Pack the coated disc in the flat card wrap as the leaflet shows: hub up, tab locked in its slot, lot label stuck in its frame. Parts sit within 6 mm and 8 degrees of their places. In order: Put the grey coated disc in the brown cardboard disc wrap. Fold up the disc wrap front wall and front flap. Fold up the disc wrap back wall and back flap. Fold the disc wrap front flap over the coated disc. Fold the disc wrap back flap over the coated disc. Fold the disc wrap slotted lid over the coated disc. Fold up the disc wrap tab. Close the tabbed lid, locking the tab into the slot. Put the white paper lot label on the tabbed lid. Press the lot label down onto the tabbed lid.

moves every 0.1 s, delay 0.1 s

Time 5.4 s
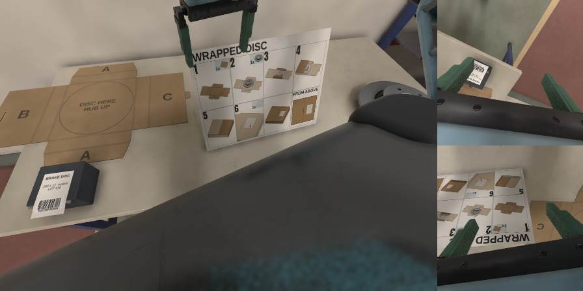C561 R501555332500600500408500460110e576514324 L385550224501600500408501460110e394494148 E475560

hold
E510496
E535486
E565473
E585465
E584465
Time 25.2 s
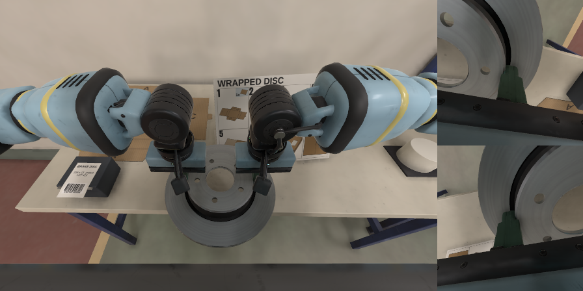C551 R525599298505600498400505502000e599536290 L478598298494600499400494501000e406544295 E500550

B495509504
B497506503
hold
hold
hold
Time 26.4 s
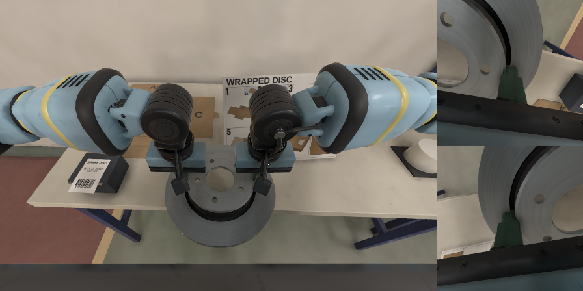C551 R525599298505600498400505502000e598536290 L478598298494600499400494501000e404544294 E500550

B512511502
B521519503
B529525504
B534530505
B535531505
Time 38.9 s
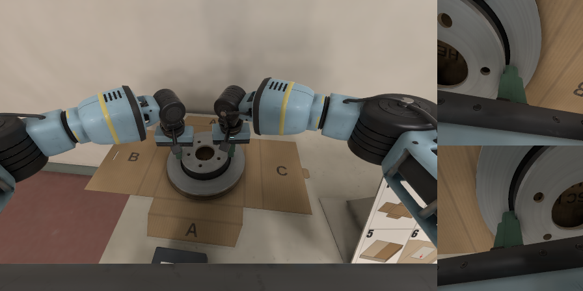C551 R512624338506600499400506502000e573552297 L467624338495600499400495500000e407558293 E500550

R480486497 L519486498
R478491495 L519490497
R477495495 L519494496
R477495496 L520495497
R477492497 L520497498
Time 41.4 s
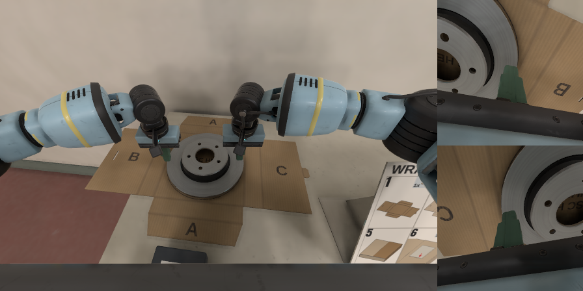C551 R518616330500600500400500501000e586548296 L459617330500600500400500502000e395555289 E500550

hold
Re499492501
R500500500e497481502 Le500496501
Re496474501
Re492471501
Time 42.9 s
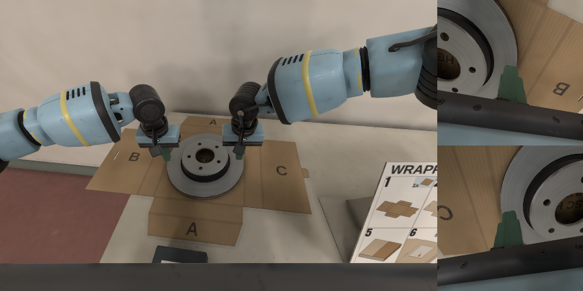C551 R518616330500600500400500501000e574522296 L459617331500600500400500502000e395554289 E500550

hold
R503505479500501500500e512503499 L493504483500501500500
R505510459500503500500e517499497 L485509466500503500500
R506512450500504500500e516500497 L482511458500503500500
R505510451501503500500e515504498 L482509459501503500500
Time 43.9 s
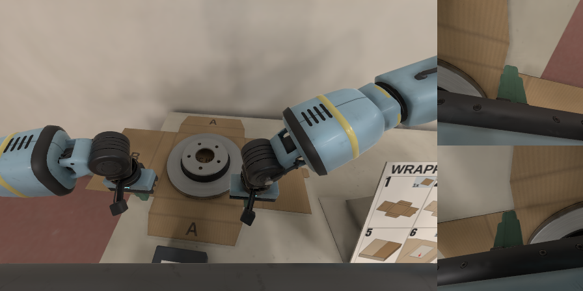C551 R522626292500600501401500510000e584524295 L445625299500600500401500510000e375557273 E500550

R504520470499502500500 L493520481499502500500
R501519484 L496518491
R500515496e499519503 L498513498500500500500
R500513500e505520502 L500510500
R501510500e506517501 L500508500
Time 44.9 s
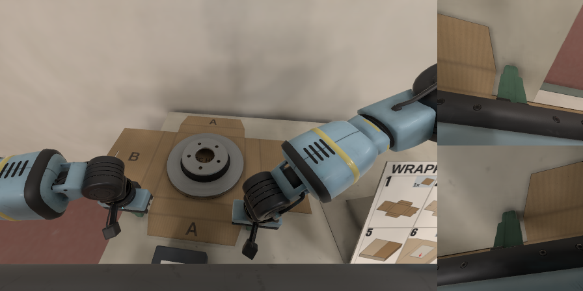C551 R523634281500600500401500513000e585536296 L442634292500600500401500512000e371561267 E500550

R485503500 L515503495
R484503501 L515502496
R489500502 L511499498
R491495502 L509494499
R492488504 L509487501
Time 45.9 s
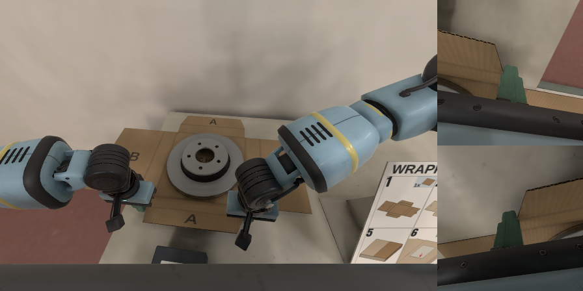C551 R521626284503600498401504513000e583531296 L445625293496600499401497512000e375558272 E500550

R494489525 L512488522
R494493526 L512493523
R494497526 L512497523
R494501523e499500500 L512501520
R493502516 L511503513
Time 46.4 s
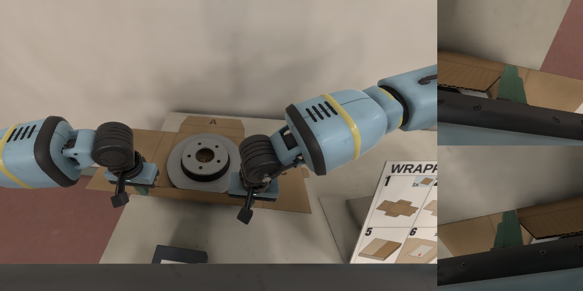C551 R522622293503600498401503513000e587528295 L446621303496600499401496512000e377556276 E500550

R494502508 L508503505
R504501504 L498502503
R514500506502500503500 L488501507501501496500
R518499522503500501500 L488499525503501497500e495495495
R513497540505500500500 L496498542506500498500e507495507
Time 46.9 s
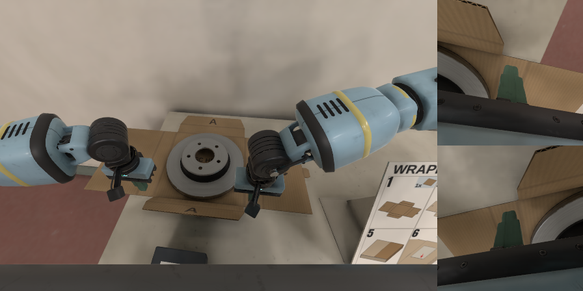C551 R525622296501600500401501513000e591527293 L445621306499600500401499513000e376555274 E500550

R508499552506500500500 L504500551508500499500e515499515
R506502554507500500500 L506503553508500499500e518503517
R505503553507500499500 L507503553509500499500e519504517
R505503553507500499500 L507503553509500499500e521503517
R504503553507500499500 L507503553509500499500
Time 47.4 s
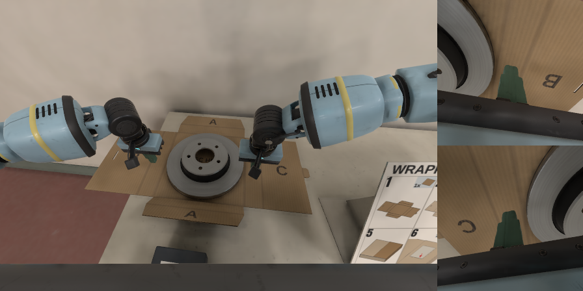C551 R530622323501599511401500513000e591529293 L446621332502599513401500513000e383556280 E500550

R504503554507500499500 L507503554509500499500
R505503553507500500500 L508504553509499499500
R504502553507500500500 L508504553509499499500
R505502553507500499500 L507504553509500499500e531504516
R504503553508500499500 L507504553509500499500e534503516
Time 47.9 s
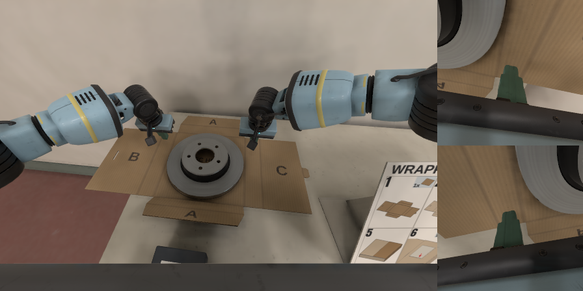C551 R533624355503597524401500513000e585536296 L451624365504595530401501513000e397559290 E500550

R504503554508500499500 L507503553510500499500e537505515
R504504552507500499500 L507505550509500500500e542507514
R503509541506500500500 L506511539507500500500e541509510
R501516527504500500500 L505517525505500500500
R500516514 L502517512
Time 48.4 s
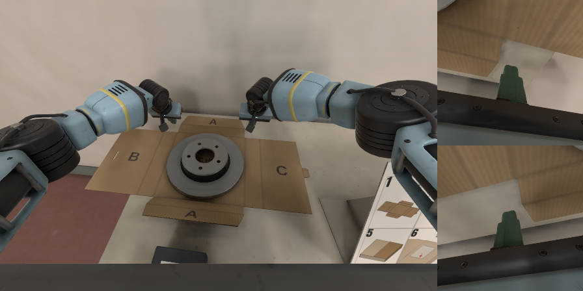C551 R536628380504594534401500513000e571547298 L455627390506590543401500513000e419562297 E500550

R498514504 L501515504
R498511501 L500511501
R499510500501500500500 L500509499
R500507500 L500509499
hold
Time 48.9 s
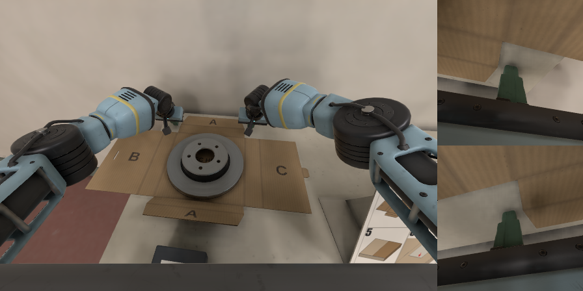C551 R536634383505593536401500513000e565555299 L455632393506589546401500513000e425566297 E500550

hold
R495502502 L503506501
R491503503 L507503502
R488503503 L511503502
R487503502 L513502501
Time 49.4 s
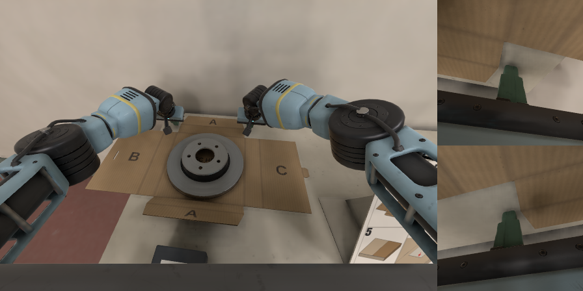C551 R535634383505593536401500513000e564555299 L457632393505589545401499513000e427566298 E500550

R487503502 L512502500
R487502502 L511501500
R489498501 L511498499
R489494500 L511493499
R489487499 L511486498
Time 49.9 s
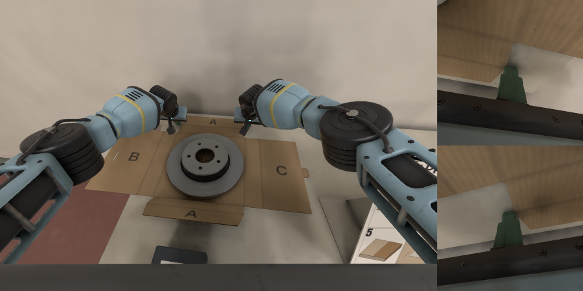C551 R533634383507593535401502514000e560556298 L458631392503589545401498512000e429565297 E500550

R488481496 L510480496
R487479492 L510477492
R487479488 L510477488
R486481484 L510479484e475488497
R488484480e516477500 L496486483e474490495
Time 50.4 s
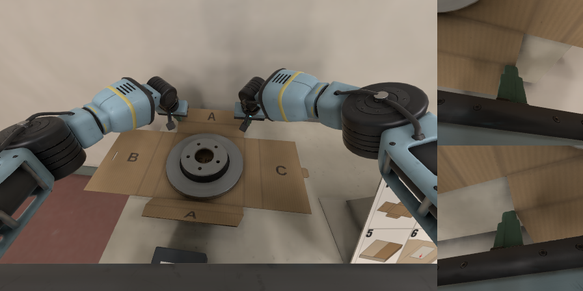C551 R532627380507593536401502514000e566548298 L461623389505589545401499513000e421561297 E500550

R488488478e515478499 L495490481500500499500e475494494
R498493481 L496494481e476496493
R500500481 L499499482
R500500485 L499500485
R499501491 L499500491
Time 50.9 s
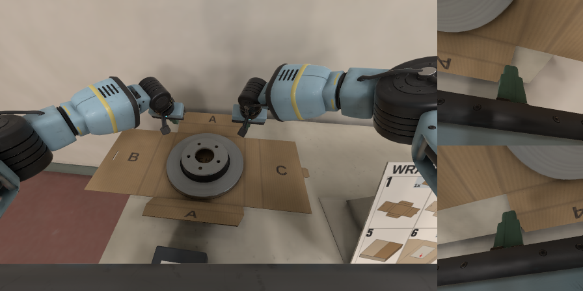C551 R528622369505593536401500513000e573538298 L459619378506589545401500513000e408558295 E500550

R500500497 L497501497
R505501499 L489501501
R510500499 L480500499
R511500499 L481498482497500500500
R511500499 L487497463493500500500e473493487
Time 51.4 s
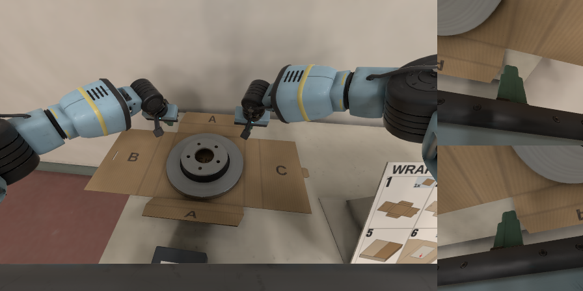C551 R531622367505593536401500513000e576537298 L453619376506589544401500513000e403558292 E500550

R510499504502500500500 L492497452491500501500e473491486
R509497510504500500500 L494497448490500501500e475493486
R507495517506500499500 L494498447489500501500e476495485
R504493522508500499500 L494497447490500501500e478495485
R502493523509500499500 L494497447490500501500e480495485
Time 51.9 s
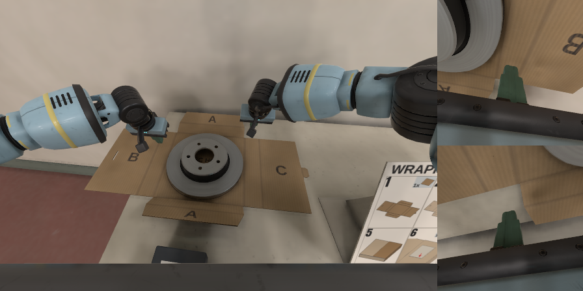C551 R536621372505591541401500513000e579537297 L449618352504595530401501513000e389555285 E500550

R502494523509500499500 L494497447489500501500e482496486
R502493524509500499500 L495497447489500502500e483496486
R501493523508500499500 L495497447490500502500e483496485
R498493523507500499500 L494496447490500501500e485496485
R494495521505500499500 L494497446489500501500e485497485
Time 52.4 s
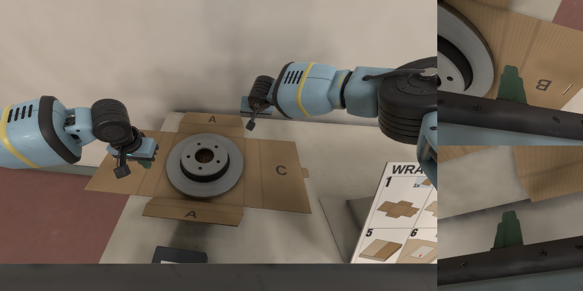C551 R537616386507583556401500513000e575538298 L445616320502599511401500513000e378553277 E500550

R490496519 L494497446489500501500e486498485
R487498515 L495497446490500501500e487498485
R486499510 L497498447490500501500
R486500505 L501499449491500501500
R487499503 L511501456494500501500
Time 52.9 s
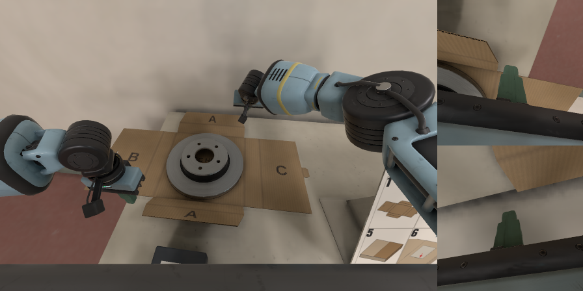C551 R531615394508581558401500513000e564544299 L442614291500600493401500513000e371551269 E500550

R487500501 L523503467
R486501501 L530503481
R487501502 L530501492
R492500501 L519500498
hold
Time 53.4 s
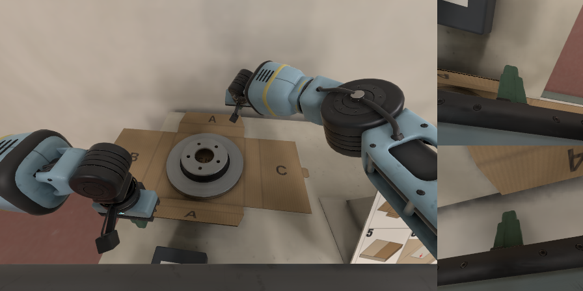C551 R524615395508581558401500513000e557547299 L454615278498599490401500513000e377555275 E500550

hold
hold
hold
hold
R501501501 L500501500
L500502501e500497500
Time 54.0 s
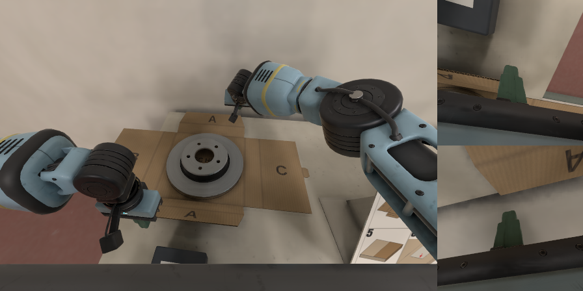C551 R524615395508581559401500513000e556547299 L455615278499599490401500513000e379556276 E500550

hold
hold
hold
hold
R506503494496500501500 L486500500
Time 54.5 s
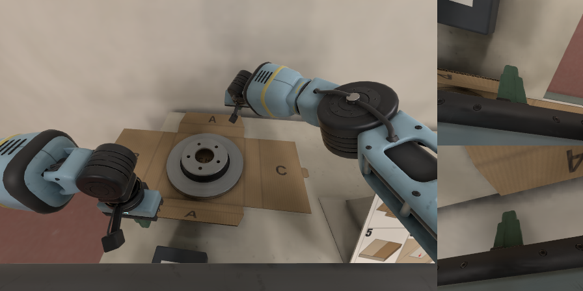C551 R524616395508581558401500513000e556548299 L455616279499599490401500513000e379555277 E500550

R513508486493500501500 L472499503
R516509483491500501500 L468497512
R515510483491499501500 L472496524
R515511484491500501500 L483499539503500500500
R515511484491500501500 L495502550506500500500
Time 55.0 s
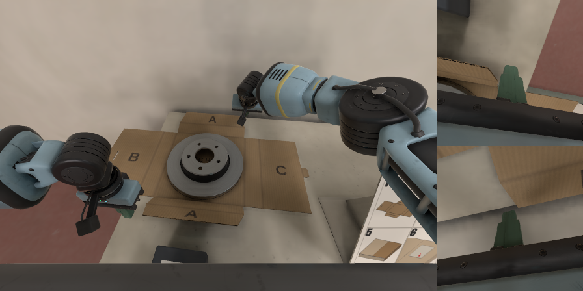C551 R531620388506588547401500513000e564546299 L442615287499600490401500513000e370553267 E500550

R513513485491500501500 L503504553508500499500e512499516
R511515488493500501500 L507505553509500499500e514499518
R506518492496500501500 L507506554509500499500e516502518
R502518497498500500500 L507506555509500499500e517503518
R499520499 L507506554509500499500
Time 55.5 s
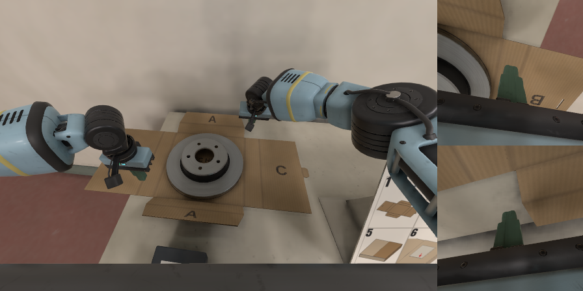C551 R536628381504593537401499513000e570548299 L444617316501600505401501513000e376552274 E500550

R498518500 L507506554509500499500
R499510501 L508506554509500499500
L508506554510500499500
L508505554510500499500e524503517
L508506554509500499500e526503517
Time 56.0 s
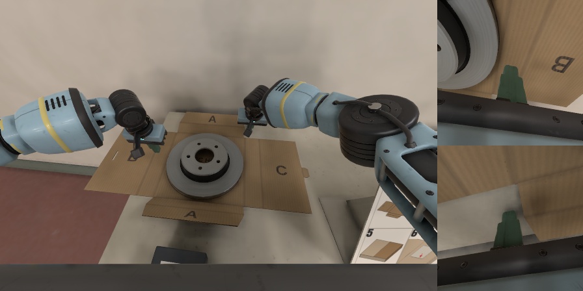C551 R535634381505593536401500513000e567553298 L448620345503598521401501513000e387556283 E500550

L508506554509500499500e528505517
L507507553509500499500e530508516
L507505553509500499500e533507515
L508506552509500499500e537507515
L508509548509500499500
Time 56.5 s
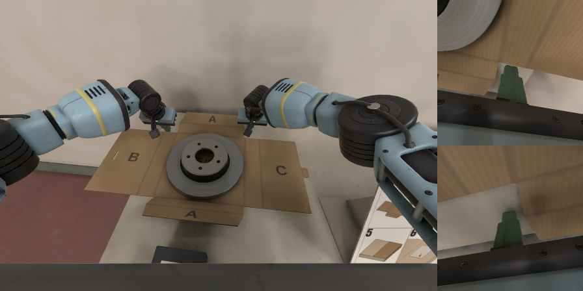C551 R535634381505593536401500513000e567553298 L452623372505594534401501513000e403558292 E500550

L507511543508500500500
L506516529506500500500
L505521513
L502516503
L501506501
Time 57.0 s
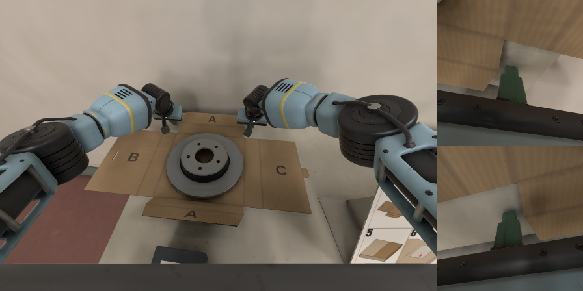C551 R535634381505593536401500513000e567553298 L455631391506589544401500513000e422564297 E500550

hold
hold
hold
hold
R494500500 L505500500
R489501501 L510501500
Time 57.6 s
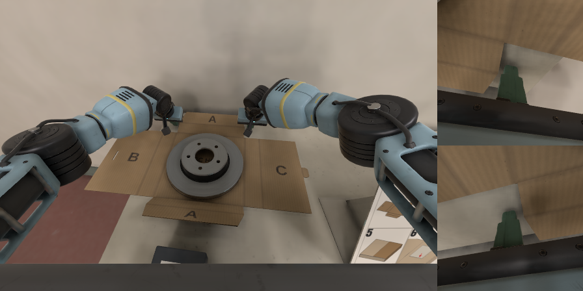C551 R535634381505593536401500513000e567553298 L455631391506589545401500513000e423565297 E500550

R487501501 L513501500
R488500500 L511499499
R489494499 L511494497
R489488496 L511487495
R489483492 L511482491
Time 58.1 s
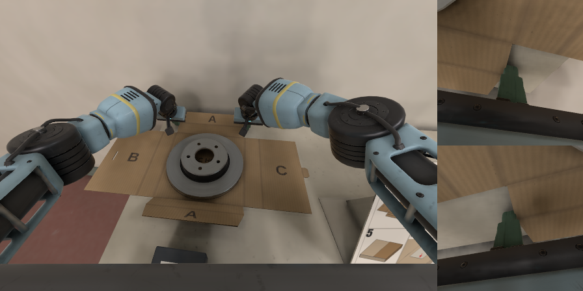C551 R532633381507593535401502514000e563554298 L457630390504589545401498512000e424565297 E500550

R488482488 L511480488
R488484485 L510482485e480489498
R487486482 L510483483e480489497
R487489479 L509486480e479492495
R487492477 L509490479
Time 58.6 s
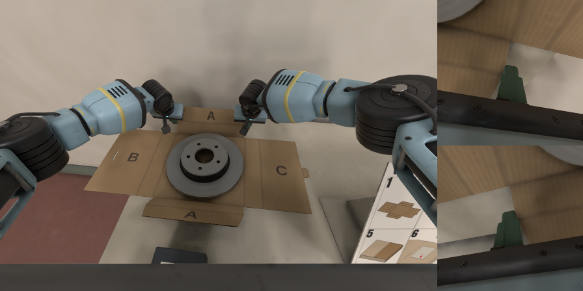C551 R532626375508593536401502514000e570545298 L457623384503589545401498511000e414560296 E500550

R486497477e508487499 L509494478500502497500
R486500479e505490499 L509498480
R487502484e503496499 L510499486
R489502491e501500500 L509500492
R494502493e504500499 L498500495
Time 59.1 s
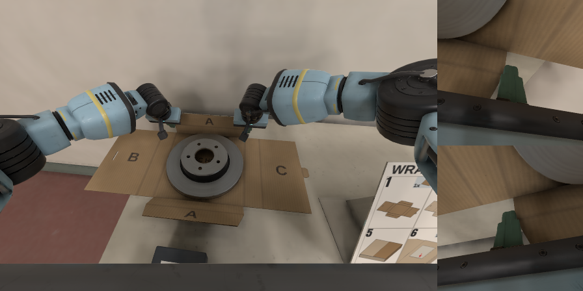C551 R531624368507592537401502515000e575539298 L456622377504589546401498511000e406559293 E500550

R500502492 L487499491498502498500
R505502494 L483497474494501499500
R511499499 L488495454491500500500
R511495509503500500500 L493494445490500501500e470490484
R508492518506500500500 L494494443489500501500e473489485
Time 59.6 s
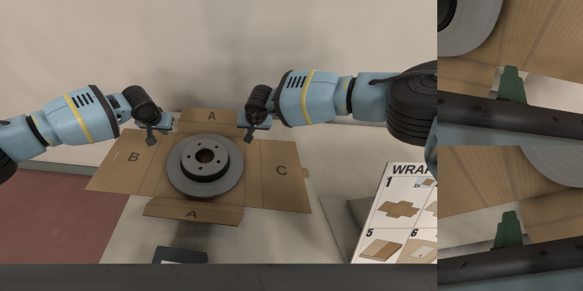C551 R534624367505593537401500513000e579539297 L450621363505593538401500513000e396558289 E500550

R505491524508500499500 L494495443488500501500e476492484
R503490525508500499500 L493496442488500501500e478494484
R503488525508500499500 L493494442489500501500e480495484
R503490525508500499500 L493496441489500502500e481495484
R501490526508500499500 L494494442489500501500e482494484
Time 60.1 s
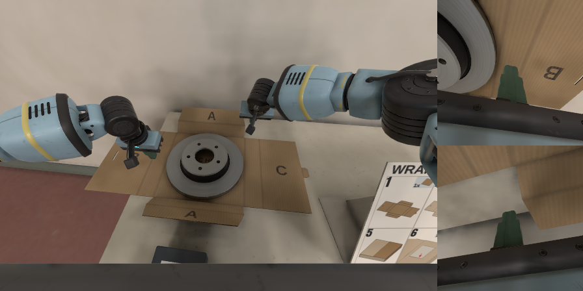C551 R536620378506587548401500513000e577539298 L447619334503598520401500513000e382554280 E500550

R498492525507500499500 L494494442488500501500e483495484
R493494523505500500500 L493495442488500501500e486498484
R489495521 L493494442489500502500e485497483
R486498515501500500500 L494495441489500502500e487497484
R485500509 L498496443489500501500e490498487
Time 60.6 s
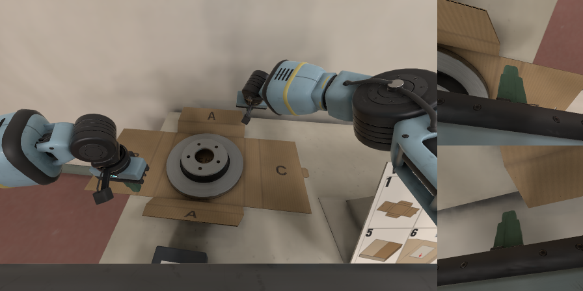C551 R533616393507582557401500513000e568543299 L442615300500600499401500513000e373552271 E500550

R485499505 L510500450492500500500
R485500502 L522504460
R485500502 L530503475
R486501502 L531501489
R491501501 L520500497499500500500
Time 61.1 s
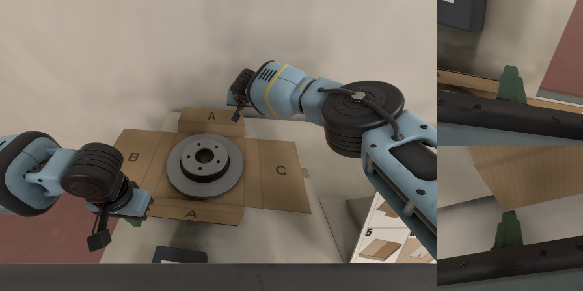C551 R525616395507582557401500513000e557548299 L451616279499600490401500513000e374554272 E500550

L507500500
hold
hold
hold
R500504502497500500500 L500505502
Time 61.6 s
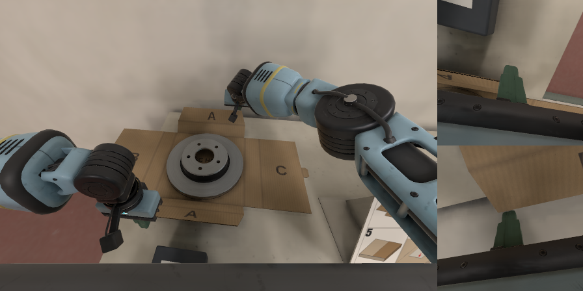C551 R523616395507582557401500513000e555549299 L454616279499599490401500513000e379555276 E500550

R500508501495500501500 L500509505
R499508496496500501500 L500506507
R499501493 L501499509
R500495490499500500500 L502493511500500500500
R499493487497500500500 L502491514499500500500
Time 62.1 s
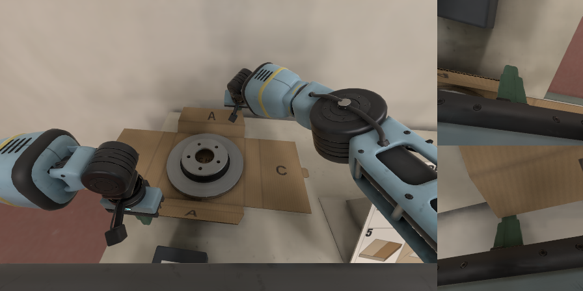C551 R523617394506584553401499513000e553550299 L455617282499599489401500513000e379556277 E500550

R498491483495500500500 L502488519497500500500e506490508
R498489478494500500500 L503485525497500500500
R497489473493500501500 L504486530496500501500
R497490469493500501500 L504489533496500501500
R496494466493500501500 L504497534497500500500
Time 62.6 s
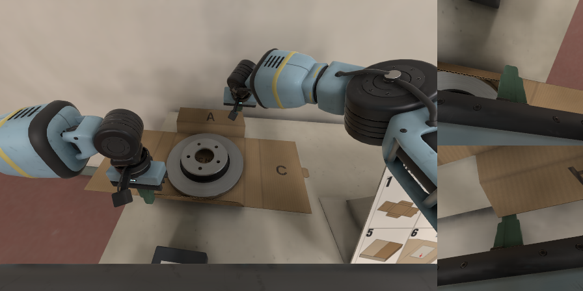C551 R522610383506589546401500513000e563540299 L456610294498599483401500513000e383551281 E500550

R496498465493500501500 L504503535498500500500
R496504468495500500500e512488498 L504508535
R497507473497500500500e509490498 L504510534498500500500
R497510476e508493498 L503510530495500501500
R497512478500500500500 L502509526491500501500
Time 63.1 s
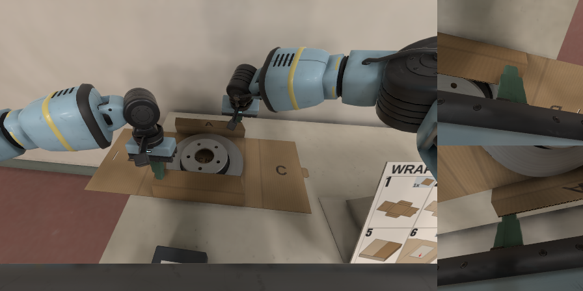C551 R520610366505592539401500513000e571532298 L459612312497597478401500513000e391553287 E500550

R497513479501500500500 L502509522489500501500
R497513479501500500500 L502510519489500501500
R497513481 L502511517492500501500
R498512484 L502511515495500501500
R499508490 L501507510
